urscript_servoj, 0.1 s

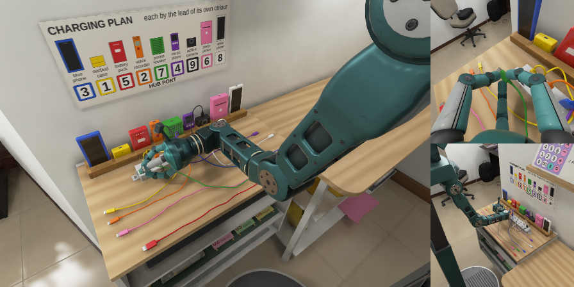R joints 3 11 69 88 -92 41, 496 198 81, 42 75 -52, 47 -67 -58, 12, tips 0 -12 149, 14 8 151, -13 8 152. Torso joints 752. Base. Camera 10 283 592, 61 -42 -67, -55 -83 1
servoj([0.0590, 0.1961, 1.2068, 1.5363, -1.6108, 0.7169])
rq_move(234)
set_thumb([0.000, -0.012, 0.149])
set_index([0.014, 0.008, 0.151])
set_middle([-0.013, 0.008, 0.152])
set_torso([0.752])
set_base([0.000, 0.000, 0.0000])

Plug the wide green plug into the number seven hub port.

servoj([0.0666, 0.2556, 1.0058, 1.5328, -1.6126, 0.5200])
rq_move(255)
set_thumb([0.000, -0.011, 0.149])
set_index([0.008, 0.005, 0.148])
set_middle([-0.006, 0.004, 0.148])
set_base([0.000, 0.000, -0.0001])
